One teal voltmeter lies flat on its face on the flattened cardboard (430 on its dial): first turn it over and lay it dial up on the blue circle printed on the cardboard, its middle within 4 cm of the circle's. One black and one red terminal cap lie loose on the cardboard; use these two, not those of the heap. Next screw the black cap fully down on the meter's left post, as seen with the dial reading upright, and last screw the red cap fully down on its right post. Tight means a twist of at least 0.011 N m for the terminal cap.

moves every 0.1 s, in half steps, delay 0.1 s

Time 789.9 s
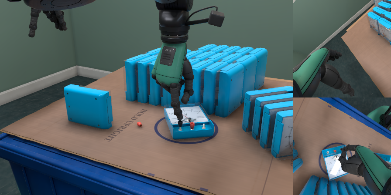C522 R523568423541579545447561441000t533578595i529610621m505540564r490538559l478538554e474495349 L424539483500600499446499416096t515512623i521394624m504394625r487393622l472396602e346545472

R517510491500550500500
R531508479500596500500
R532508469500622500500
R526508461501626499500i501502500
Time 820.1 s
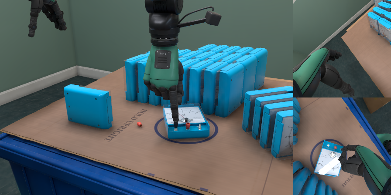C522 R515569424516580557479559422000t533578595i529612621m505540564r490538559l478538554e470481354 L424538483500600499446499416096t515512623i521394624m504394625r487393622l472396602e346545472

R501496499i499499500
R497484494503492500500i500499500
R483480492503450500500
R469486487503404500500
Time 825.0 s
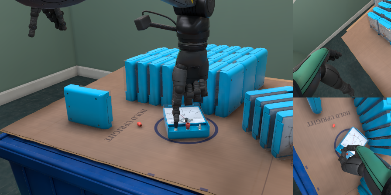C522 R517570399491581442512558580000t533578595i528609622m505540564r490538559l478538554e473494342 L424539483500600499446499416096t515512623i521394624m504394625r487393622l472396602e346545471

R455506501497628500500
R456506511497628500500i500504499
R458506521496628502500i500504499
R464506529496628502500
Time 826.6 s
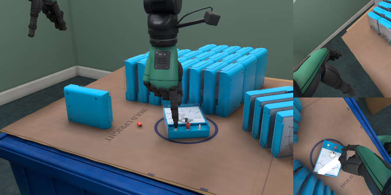C522 R514569424516580557480559422000t533578595i529610621m505540564r490538559l478538554e470481354 L424539483500600499446499416096t515512623i521394624m504394625r487393622l472396602e346545472

hold
hold
R501494499
R498482496503492500500
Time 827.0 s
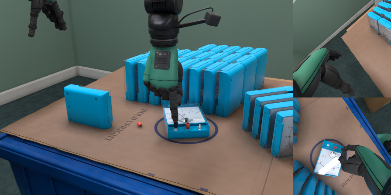C522 R514569424516580557479560422000t533578595i529610621m505540564r490538559l478538554e470481353 L424539483500600499446499416096t515512623i521394624m504394625r487393622l472396602e346545472

R483480492503452500500
R467486485503406500500i500499500
R463496478501380501500e501524446
R465500473501374501500e502526455
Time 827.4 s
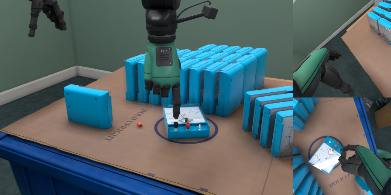C522 R508566422483580558523561424000t533578595i529610621m505540564r490538559l478538554e470483344 L424538482500600499446499416096t515512623i521394624m504394625r487393622l472396602e346545472

R474502467500374500500
R482500461500374500500
R490500458500374500500
R500500456500374500500
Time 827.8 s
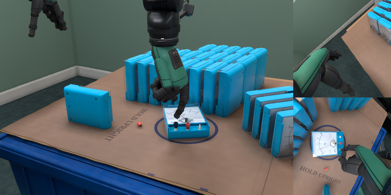C522 R503567413445580524574560470000t533578595i529609621m505540564r490538559l478538554e470490336 L424538483500600499446499416096t515512623i521394624m504394625r487393622l472396602e346545472

R510502457500374500500
R517500461500374500500
R526500467500374500500
R533500474500372500500
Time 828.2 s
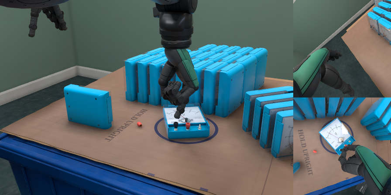C522 R507567402451580466565560546000t533578595i529609621m505540564r490538559l478538554e471493336 L424538483500600499446499416096t515512623i521394624m504394625r487393622l472396602e346545472

R539500482500372500500
R541502489500374500500
R542500499501374499500
R541500509501374499500
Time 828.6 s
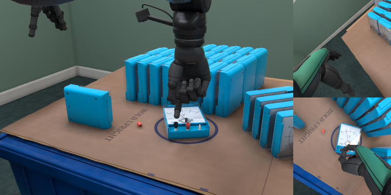C522 R516567399490580441514560579000t533578595i529609621m505540564r490538559l478538554e473493343 L424539483500600499446499416096t515512623i521394624m504394625r487393622l472396602e346545472

R539500520500374500500
R533502526500374500500
R526500533501372501500
R519500538501372501500
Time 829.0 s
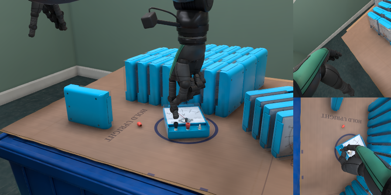C522 R525567405540580455447560560000t533578595i529609621m505540564r490538559l478538554e474493350 L424539483500600499446499416096t515512623i521394624m504394625r487393622l472396602e346545472

R510500542500374500500
R501500542500374500500
R490500543500374500500
R483500539501374501500
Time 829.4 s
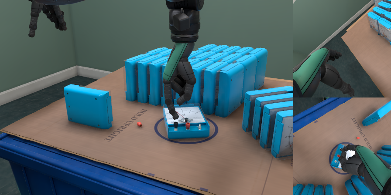C522 R527568416560580503420561496000t533578595i529609621m505540564r490538559l478538554e474494352 L424539483500600499446499416096t515512623i521394624m504394625r487393622l472396602e346545472

R473500532501374501500
R470500526500382500500
R478500515500424500500
R492498506500470500500
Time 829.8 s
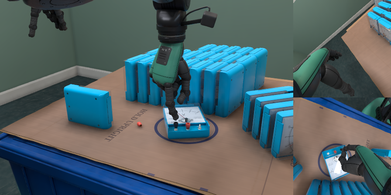C522 R520568423542579544445561442000t533578595i529609621m505540564r490538559l478538554e474495348 L424539483500600499446499416096t515512623i521394624m504394625r487393622l472396602e346545472

hold
hold
R500510503
R504518501500508500500
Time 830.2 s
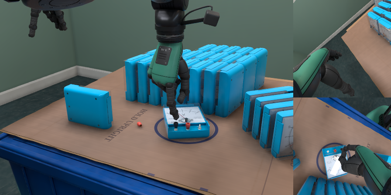C522 R520568423541579545447561441000t533578595i529609621m505540564r490538559l478538554e474495348 L424539483500600499446499416096t515512623i521394624m504394625r487393622l472396602e346545472

R517516491500550500500
R529506478500596500500
R530506468500622500500i500500501
R526506461500626500500i500502500
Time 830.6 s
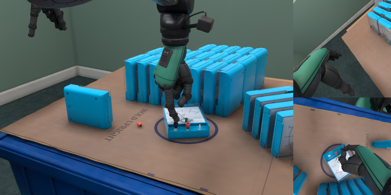C522 R526570419558580517423560478000t533578595i529608622m505540564r490538559l478538554e474494352 L424538483500600499446499416096t515512623i521394624m504394625r487393622l472396602e346545472

R516504454501628499500
R507504452500628497500
R496504452500628497500i500504498
R488506455500628497500
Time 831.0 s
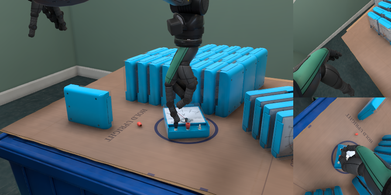C522 R527570408549580466434560546000t533578595i529608622m505540564r490538559l478538554e474494352 L424539483500600499446499416096t515512623i521394624m504394625r487393622l472396602e346545472

R478506460500628497500i500505498
R469504463499628499500
R463504473499628499500
R457506481497628500500i500505498
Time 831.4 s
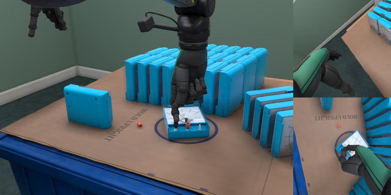C522 R519570400504581442494559581000t533578595i529609621m505540564r490538559l478538554e473494345 L424539482500600499446499416096t515512623i521394624m504394625r487393622l472396602e346545472

R455506493497628500500e491494466
R455506501496628499500
R456506511496628499500
R459506519496628502500
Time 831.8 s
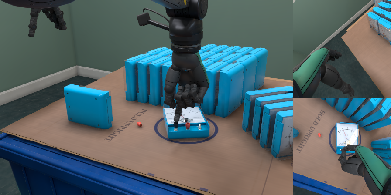C522 R508570401457581461559558555000t533578595i528610621m505540564r490538559l478538554e472493337 L424538482500600499446499416096t515512623i521394624m504394625r487393622l472396602e346545471

R467506529497628503500
R474506536497628503500i501504499
R483506541497628503500
R490506543497628503500
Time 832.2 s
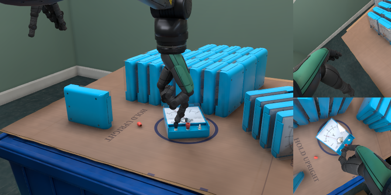C522 R503570410442580510580559489000t533578595i529612621m505540564r490538559l478538554e471491336 L424539482500600499446499416096t515512623i521394624m504394625r487393622l472396602e346545471

R503504544499628501500i501501500
R512506542500626503500
R522506538500626503500e500468550
R531506532500628503500i500499500e499468557
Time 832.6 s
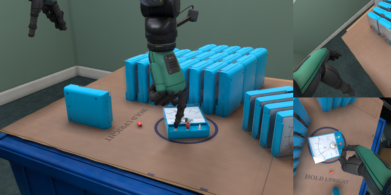C522 R506570420471580552541560431000t533578595i530613621m505540564r490538559l478538554e470485344 L424538482500600499446499416096t515512623i521394624m504394625r487393622l472396602e346545471

R537506525501628501500e499474557
R539506517501620501500e498482551
R526506511503578503500
Ri499498501
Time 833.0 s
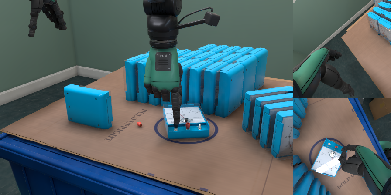C522 R515570424515580558482560422000t533578595i530613620m505540564r490538559l478538554e470480354 L424538483500600499446499416096t515512623i521394624m504394625r487393622l472396602e346545471

R501506501504506501500i498496502
R501506501
hold
hold
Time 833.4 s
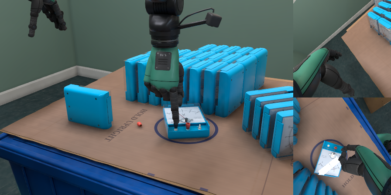C522 R515570424516580557479560422000t533578595i530613620m505540564r490538559l478538554e470480354 L424538482500600499446499416096t515512623i521394624m504394625r487393622l472396602e346545471

R500492500i498495502
R497480497503492500500i498494502
R483480492503450500500i499497501
R467488485501404501500i501501499
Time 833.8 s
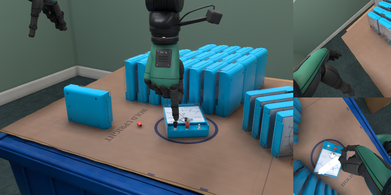C522 R513567424508580560490560421000t533578595i528607622m505540564r490538559l478538554e469480351 L424539483500600499446499416096t515512623i521394624m504394625r487393622l472396602e346545471

R463496478501380501500
R467498474501376501500i501502499
R474500467500374500500
R481500462500374500500e501528465
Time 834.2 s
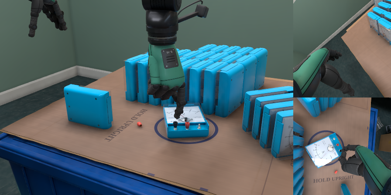C522 R505567418460580545554560441000t533578595i529610621m505540564r490538559l478538554e470486340 L424539482500600499446499416096t515512623i521394624m504394625r487393622l472396602e346545471

R490500458500374500500e501526473
R500500456500374500500e502526480
R510500457500374500500e504522490
R517502459500374500500
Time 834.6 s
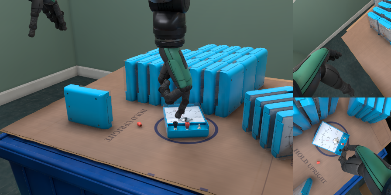C522 R504567407440580497580560505000t533578595i529610621m505540564r490538559l478538554e471491336 L424538483500600499446499416096t515512623i521394624m504394625r487393622l472396602e346545471

R526502467500374500500
R533500474500372500500
R539500482500372500500
R541500489500374500500
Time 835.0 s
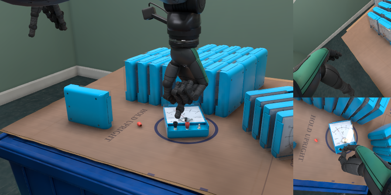C522 R513567399471580448539560570000t533578595i529610621m505540564r490538559l478538554e472493340 L424539483500600499446499416096t515512623i521394624m504394625r487393622l472396602e346545471

R544500500500374500500
R541500509501374501500
R537500519501374501500
R533500526500374500500
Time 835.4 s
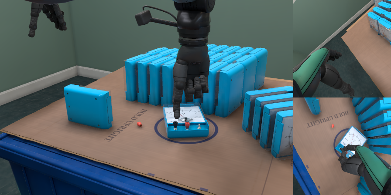C522 R522567401516580442478560577000t533578595i529610621m505540564r490538559l478538554e474493347 L424539483500600499446499416096t515512623i521394624m504394625r487393622l472396602e346545471

R526500533501372499500
R518500539503372500500
R510500542501374501500
R501500542500374500500
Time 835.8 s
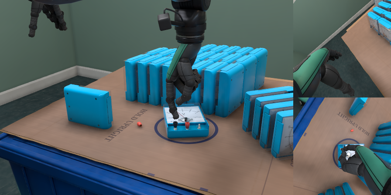C522 R527567410555580477426560532000t533578595i529610621m505540564r490538559l478538554e474493352 L424539483500600499446499416096t515512623i521394624m504394625r487393622l472396602e346545471

R491500541500374500500
R483500539500374500500
R473500535500374500500
R468500528500382500500
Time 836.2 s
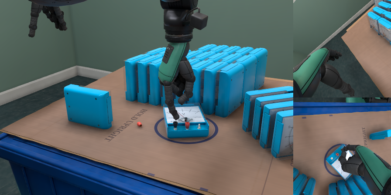C522 R524568420553579529430561462000t533578595i529610621m505540564r490538559l478538554e474494350 L424539483500600499446499416096t515512623i521394624m504394625r487393622l472396602e346545471

R478500515500424500500
R492500506500470500500
hold
hold
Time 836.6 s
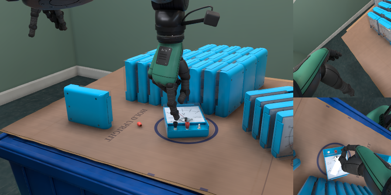C522 R521568423541579545447561441000t533578595i529610621m505540564r490538559l478538554e474495348 L424539483500600499446499416096t515512623i521394624m504394625r487393622l472396602e346545471

R499508504
R499516507500508500500
R511514497500550500500
R526506481500596500500
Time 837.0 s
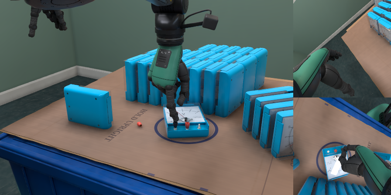C522 R521570423546580539440561448000t533578595i530609621m505540564r490538559l478538554e474495350 L424538482500600499446499416096t515512623i521394624m504394625r487393622l472396602e346545471

R532506469500620500500i499501500
R526506461501626499500
R516506454501628499500i498502500
R507504452501628499500
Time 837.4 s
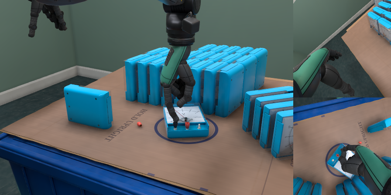C522 R527570414559580491421560512000t533578595i530607622m505540564r490538559l478538554e474494354 L424539483500600499446499416096t515512623i521394624m504394625r487393622l472396602e346545471

R497504453500628497500i498504499
R488506455500630497500
R478506460500630497500
R469506465500628497500
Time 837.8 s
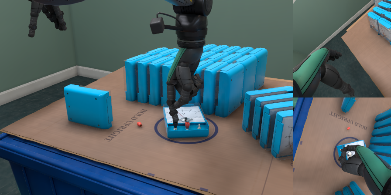C522 R522570403523581446468559574000t533578595i529608623m505540564r490538559l478538554e474493350 L424538483500600499446499416096t515512623i521394624m504394625r487393622l472396602e346545471

R463506473497628497500i499504498
R457504481496628499500
R456504491496628499500e491492466
R455506501499628499500i500505498e491494466
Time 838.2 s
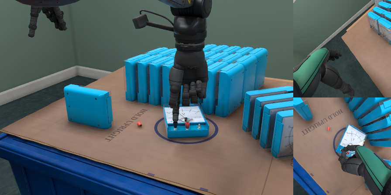C522 R513570400478581445529559575000t533578595i528608622m505540564r490538559l478538554e473493342 L424539483500600499446499416096t515512623i521394624m504394625r487393622l472396602e346545471

R456506511497628500500i500505498
R458506521497628500500i500505498
R467506529496628502500i501505498
R474506536497628503500
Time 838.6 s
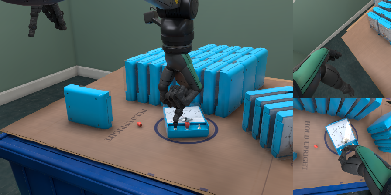C522 R504570406444581484577559525000t533578595i528610621m505540564r490538559l478538554e471492337 L424538482500600499446499416096t515512623i521394624m504394625r487393622l472396602e346545471

R484506540497628503500
R490506543497628503500e496468527
R501506542500628503500i501503499e498466537
R511508541500628503500e498466545
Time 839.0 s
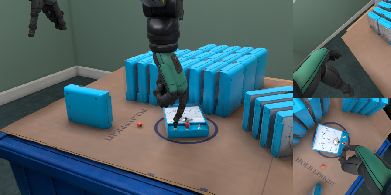C522 R503570418456580540562559449000t533578595i528612620m505540564r490538559l478538554e470486341 L424539483500600499446499416096t515512623i521394624m504394625r487393622l472396602e346545472

R522508538500628503500i501501500
R531508532500628503500
R536508523502628504500i501500500
R537508516503620503500
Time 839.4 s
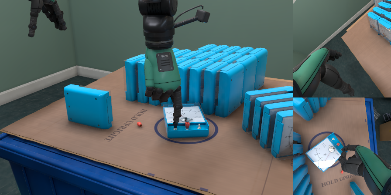C522 R510569424497580560508560420000t533578595i530612621m505540564r490538559l478538554e469480352 L424538482500600499446499416096t515512623i521394624m504394625r487393622l472396602e346545471

R526508508503578503500
R510508504503532503500i499500500
Ri498499500
Ri498499500
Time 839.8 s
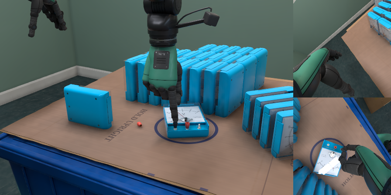C522 R514570426516580557480559422000t533578595i530611621m505540564r490538559l478538554e469479356 L424538482500600499446499416096t515512623i521394624m504394625r487393622l472396602e346545471

hold
Ri498500500
R501496499
R500484497
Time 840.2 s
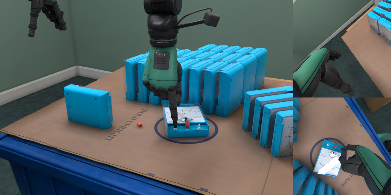C522 R514569425516580558479560423000t533578595i528609621m505540564r490538559l478538554e469479356 L424539483500600499446499416096t515512623i521394624m504394625r487393622l472396602e346545471

R488480492503466500500
R471484487503416500500i501500500e499506455
R463492481501384501500
R464498474500376500500
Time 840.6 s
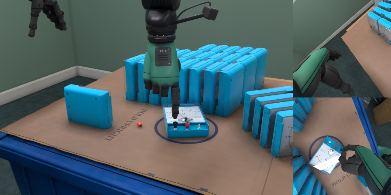C522 R508566423487579559518561423000t533578595i529610621m505540564r490538559l478538554e469480348 L424538482500600499446499416096t515512623i521394624m504394625r487393622l472396602e346545472

R472502468500374500500
R478502462500374500500
R488500458500374500500
R496500458500374500500
